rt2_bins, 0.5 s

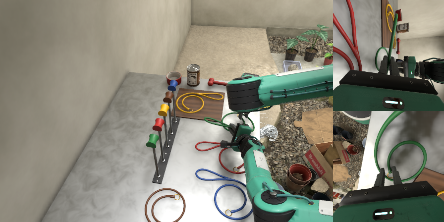R 376 -502 26, 0 1 -100, 94 35 1, 21. L 450 -383 71, 23 -91 -34, -25 -39 89, 8. Camera 633 416 942, 9 -72 -69, -100 -6 -7

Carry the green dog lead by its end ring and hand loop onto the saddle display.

0 128 128 119 128 128 128 205 128 128 128 128 128 128 253
